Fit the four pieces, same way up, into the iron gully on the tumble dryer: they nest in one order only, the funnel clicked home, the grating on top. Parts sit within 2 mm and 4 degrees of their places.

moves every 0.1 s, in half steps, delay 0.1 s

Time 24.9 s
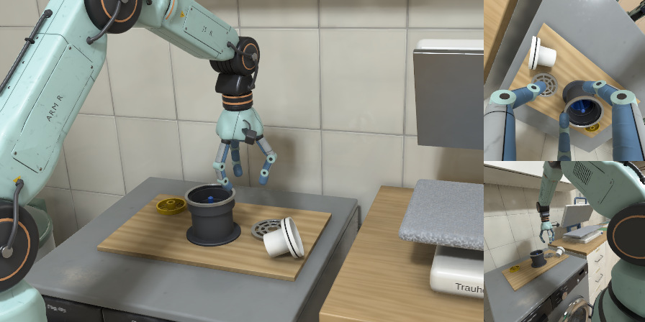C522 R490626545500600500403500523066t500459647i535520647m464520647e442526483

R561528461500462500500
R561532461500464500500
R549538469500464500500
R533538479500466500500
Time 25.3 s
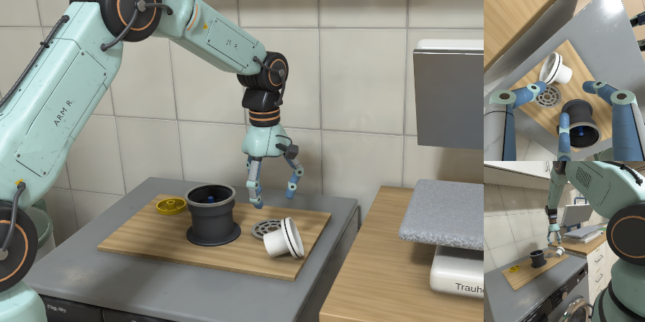C522 R502633536500600500400500495066t500459647i535520647m464520647e449529481

R517534488500472500500
R507524496500482500500
R501514497500490500500
hold
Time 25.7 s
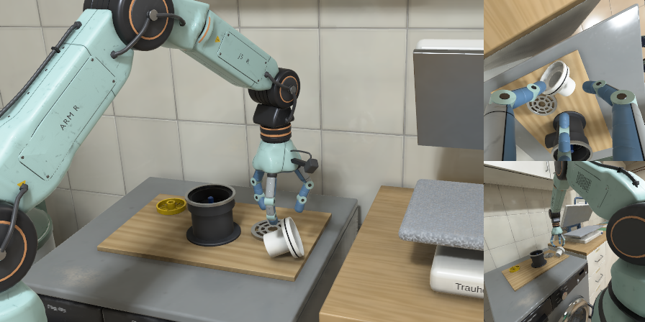C522 R506639534500600500403499477066t500459647i535520647m464520647e453533481

R500498500
hold
hold
R500516500
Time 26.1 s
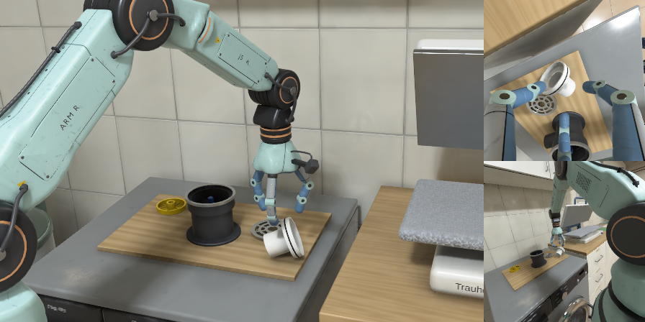C522 R506639534500600500403500476066t500459647i535520647m464520647e453533481

R502532499502502499500
R503538501
R498530501
R485516501
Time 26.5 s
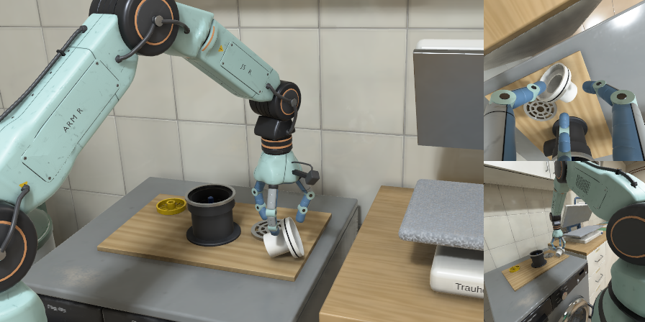C522 R506645534500600500403500477066t500459647i535520647m464520647e454535483

R475504500
R473496501
R477492501
R479492501
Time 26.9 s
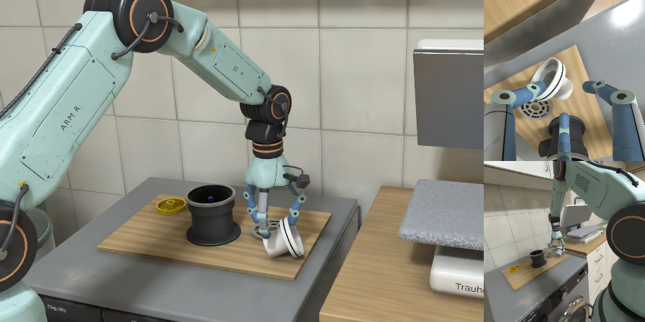C522 R501646534500600501403500477066t500459647i535520647m464520647e453534483

R479492501
R477492501
R477494501
R477496501
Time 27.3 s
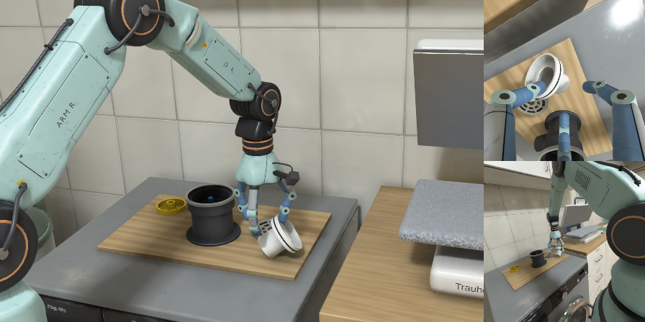C522 R496644535500600501403500477066t500459647i535520647m464520647e450531483

R477498501
R477498499
R477500499
R477500501
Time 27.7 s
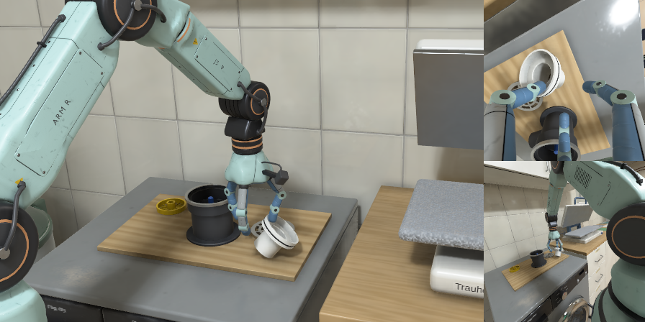C522 R491644535500600501403500477066t500459647i535520647m464520647e447529482

R477502501
R477504501
R479506501
R479506501
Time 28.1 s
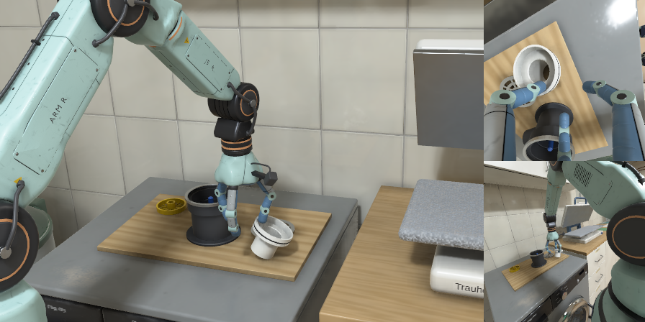C522 R486645535500600501403500477066t500459647i535520647m464520647e444528482

R479506501
R487498500
R498488501
R513480502
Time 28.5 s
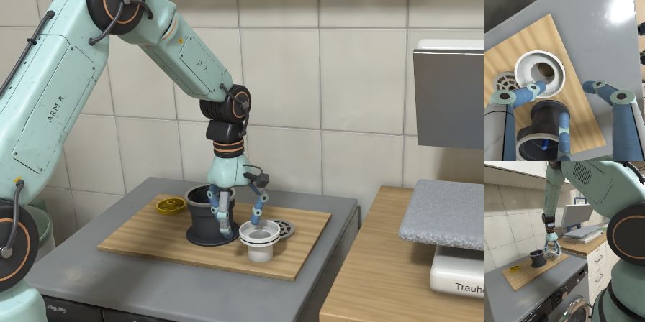C522 R483645535500600501403500477066t500459647i535520647m464520647e443527483

R527478506
R540486508
R547496510
R543502509
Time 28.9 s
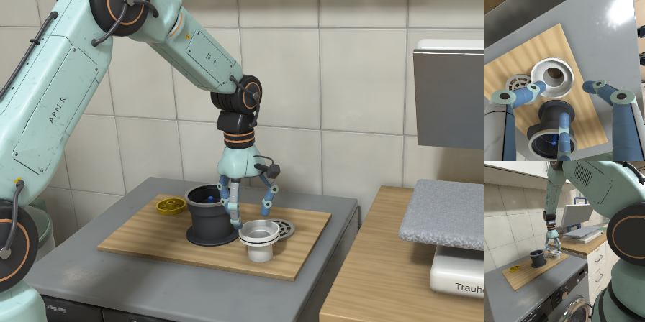C522 R490641536500600501403500477066t500459647i535520647m464520647e444527482

R532504506
R516502503499500498500
hold
hold
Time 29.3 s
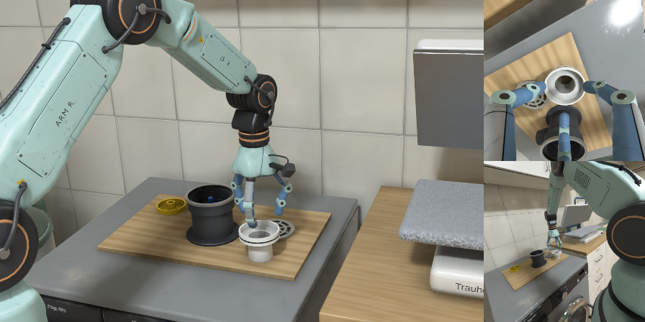C522 R495642537500600500403500477066t500459647i535520647m464520647e448531483

R500506500t500494500i505503500m495503500
R500514500t500484500i514508500m486508500
R500520500i514508500
R499520498
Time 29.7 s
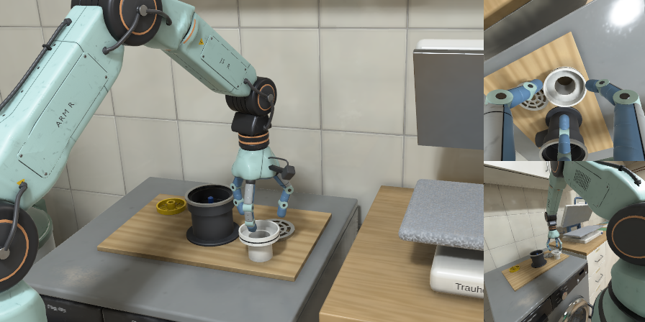C522 R495644537501600500403501477084t500449647i543525647m457525647e448531484

R499520498
R500520500501500502500
R500518500t500499500
R500514500
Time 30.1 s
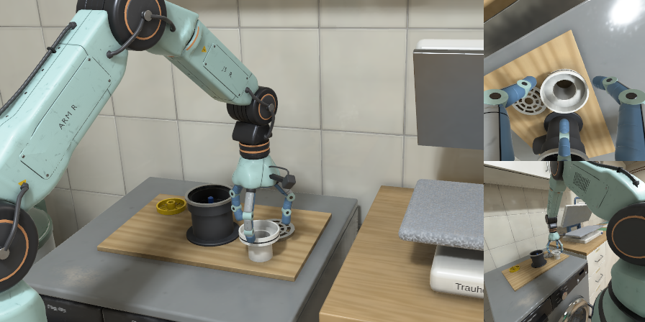C522 R495648537500600500403500477098t500443647i549528647m451528647e450533485

R500510500
R500508500
R500506500
hold
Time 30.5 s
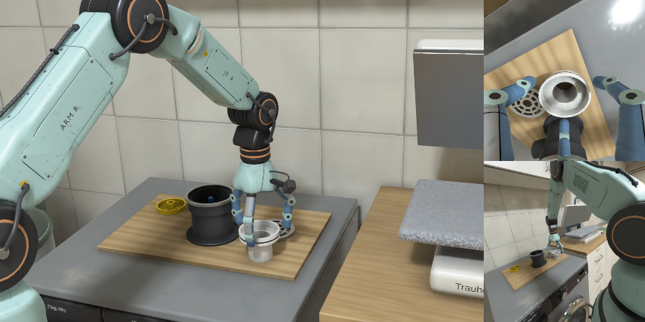C522 R495650537500600500403500477098t500443647i550529647m451528647e450535486

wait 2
Rt500512500i490494500m510495500
hold
Rt500511500i490494500m510495500
Rt500501500i499500500m500500499
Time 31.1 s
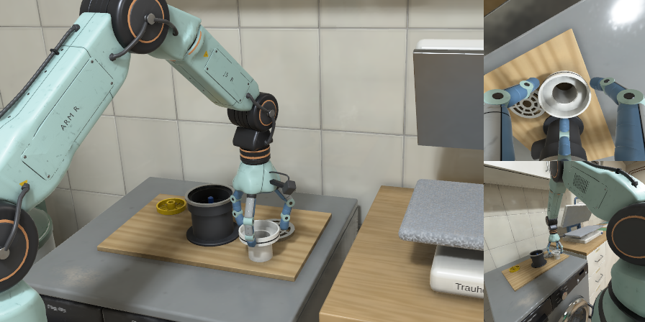C522 R495650537500600500403500477084t500451647i543525647m457525647e451535486

Rt500502499i495497499m504497499
Rt500507498i489494498m510494498
Rt500511498i485491497m514492497
Rm514493498
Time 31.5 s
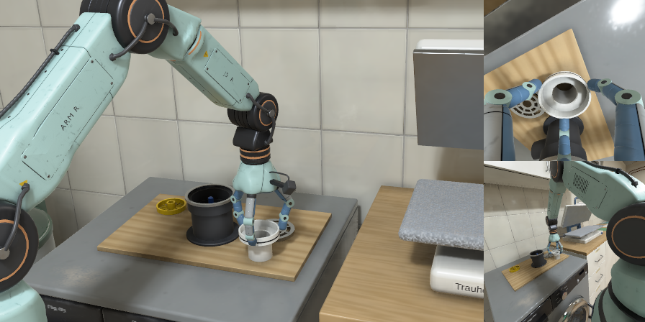C522 R495650537500600500403500477079t500452646i541524646m459524646e451535486

Ri487492498m513493498
hold
hold
R499488503
R495476504
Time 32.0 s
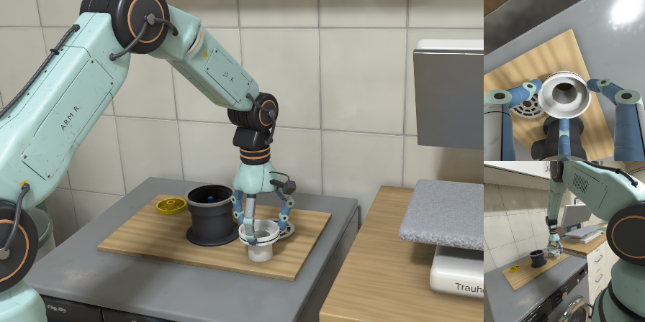C522 R495650537500600500403500477078t500453646i541523646m459523646e451535486

R491458509
R486444515
R478426524
R470414531
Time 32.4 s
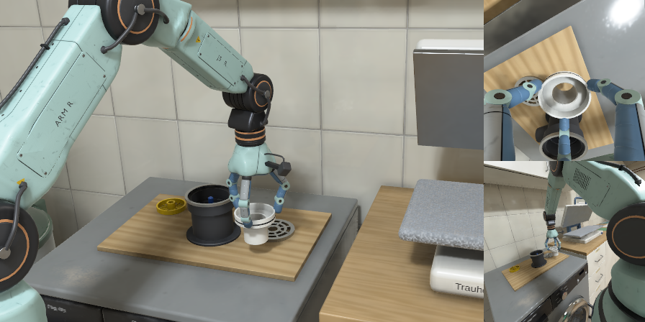C522 R493640540500600501403500477078t500453646i541523646m459523646e447531484

R461416540
R449432551
R441458564
R435484570
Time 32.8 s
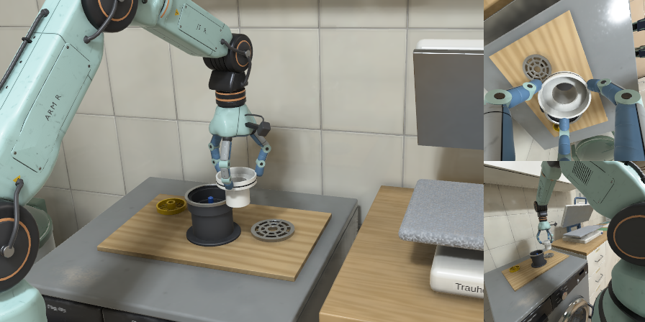C522 R484623550500600501403500477078t500453646i541523646m460523646e440526483

R439498564
R451500550500500500500
R463502535
R475500525
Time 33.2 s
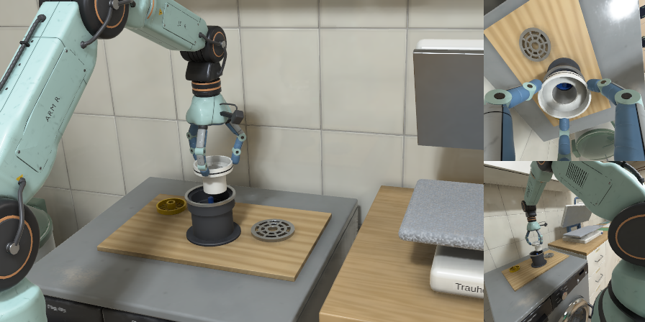C522 R472622563500600500403500477078t500453646i541523646m459523646e435529490

R487500513
hold
R500500500
hold
R500502500i487491498
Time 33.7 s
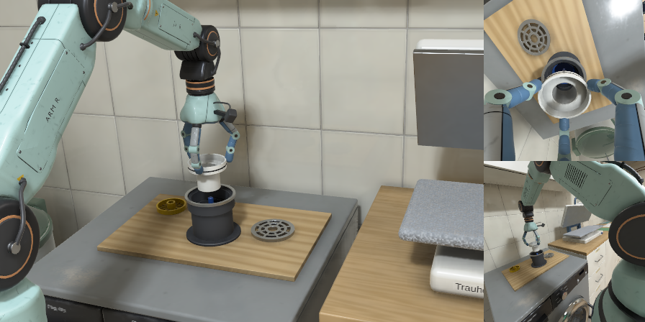C522 R469622565500600500403500477078t500453646i541523646m460523646e434531492

R500512500
R503526501
R503546501
R502560499
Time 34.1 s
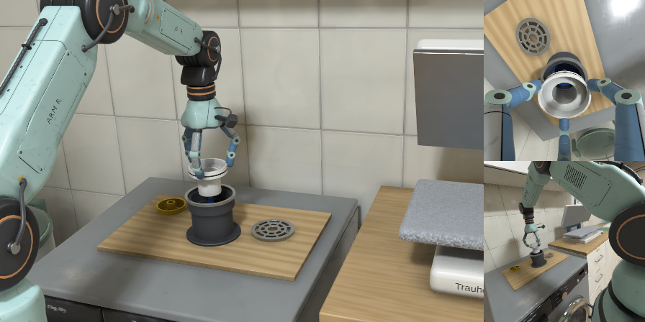C522 R470626566500600500403500477078t500453646i541523646m460523646e435532493

R500558500
R500548500
R499532498
R499516498
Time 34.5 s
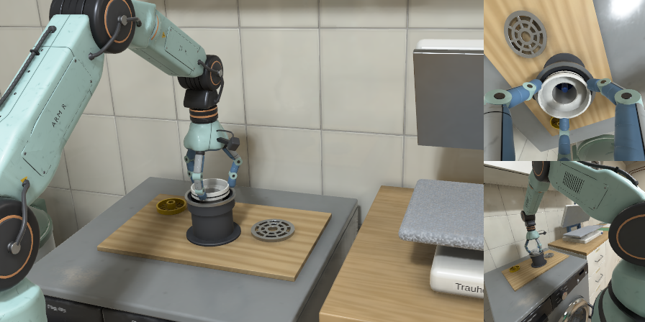C522 R470638566500600500403500477078t500453646i541523646m460523646e436536496

R500506500
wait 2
Rt500505499i493496499m506497499
R500500500t500499500i500500501m500500501
Rt500498500i502501500m498501500
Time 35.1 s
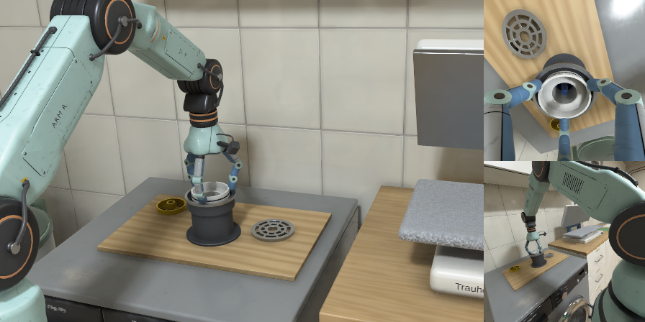C522 R470639566500600500403500477079t500453646i542523646m459523646e436537496

R500498500t500496500i504502500m496502500
R500496500
hold
R500494500i501501500
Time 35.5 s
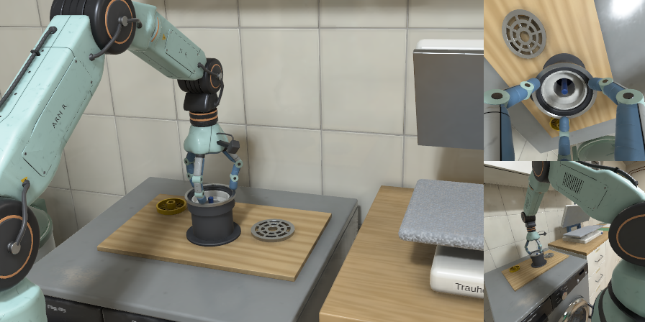C522 R470639566500600500403500477086t500449646i545525646m456525646e436536496

R500492500
R500494500
hold
hold
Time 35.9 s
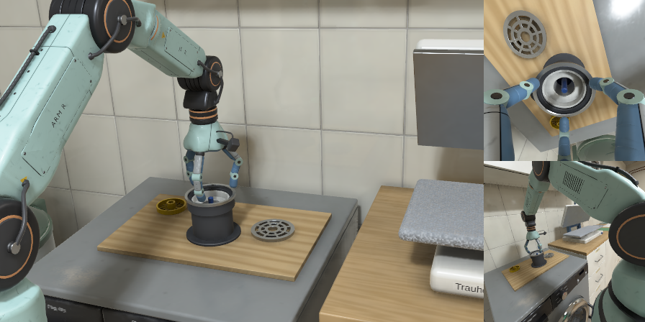C522 R470638565500600500403500477087t500448646i545525646m456525646e436536496

Rt500506500i494497500m506497500
R501502502t500512500i489494500m511494500
R501504502t500512500
R500508500t500512500i489494500m510494500
R500510500t500511500i490494500m510494500
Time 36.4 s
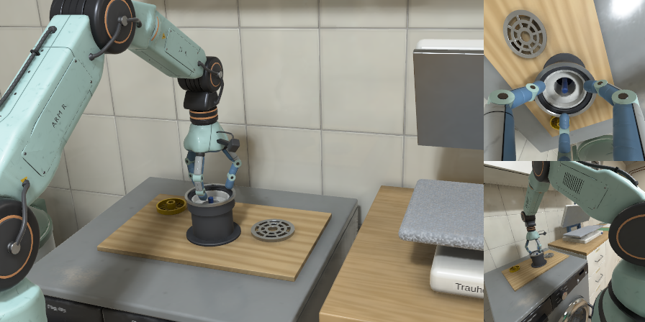C522 R470638566500600500403500477066t500459646i536520646m465520646e436536496

R500510500t500511500i490494500m510494500
R500510500t500511500i490494500m510494500
R500510500498500501500t500511500i490495500m510494500
R500510500t500511500i490495500m510494500
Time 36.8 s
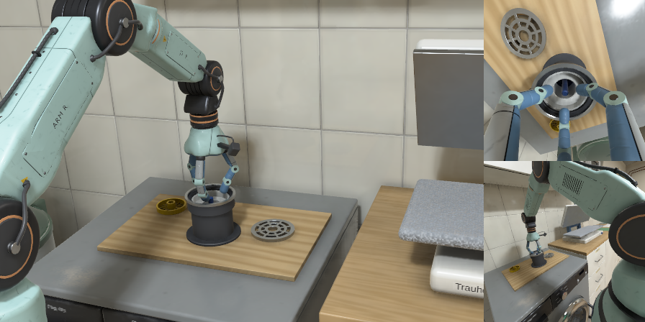C522 R470640566500600500403500477040t500473646i525514647m476514646e437537497

R500510500t500511500i490494500m510494500
R500510500t500502500i496498499m503498499
R500512500t500505498i492495497m508496497
R500512500t500501500i498499500m501499500
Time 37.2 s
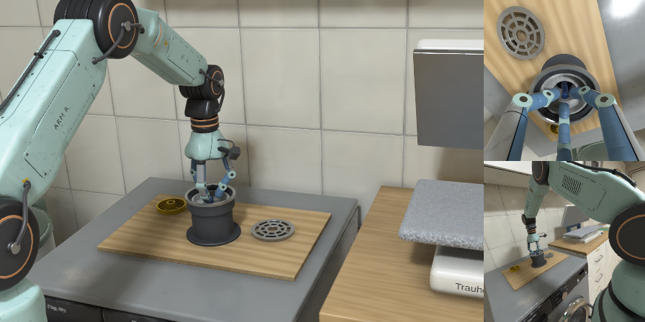C522 R470643566499600500403499477019t500482646i515509646m485509646e437539498

R500512500t500505499i494497498m506497498
R500510500t500507497i492495496m509495496
R500510500t500510496i488493494m512493494
R500512500
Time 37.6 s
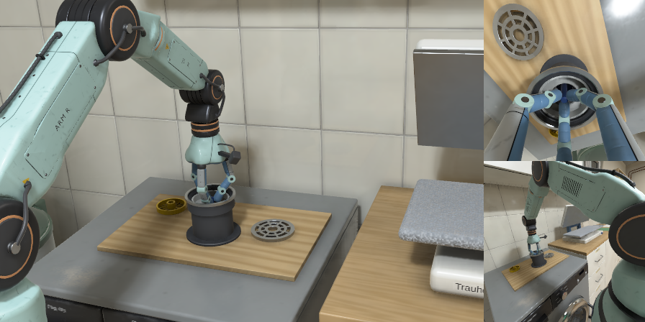C522 R470645566499600499403499477008t500487645i511506644m490506644e437540498

R500514500
R499518498
R499522498t500506497
R500520500i491496495
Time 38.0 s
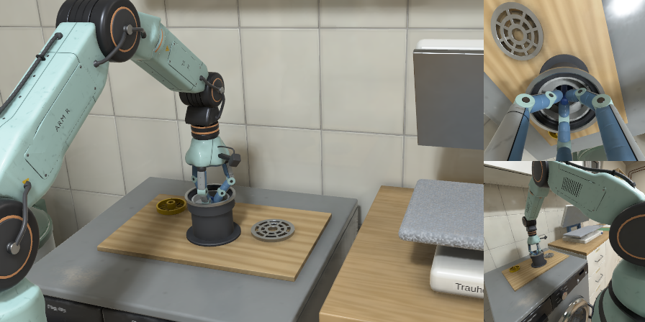C522 R470647566500600500403500477007t500488645i510505644m490505644e438540499

R500520500
R499522498
R499522498
R499526498
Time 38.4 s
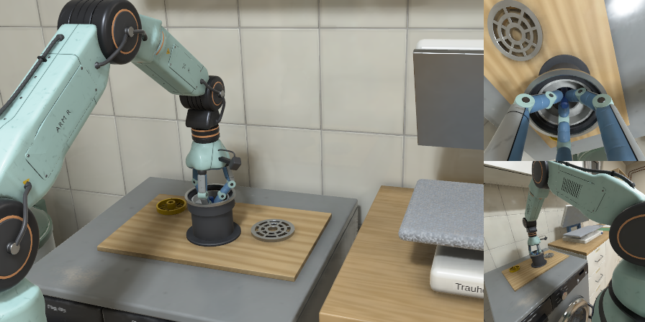C522 R470648566500600500403500477007t500489644i510505644m490505644e438541499

R499530498
R499534498
R499538498
R499542498
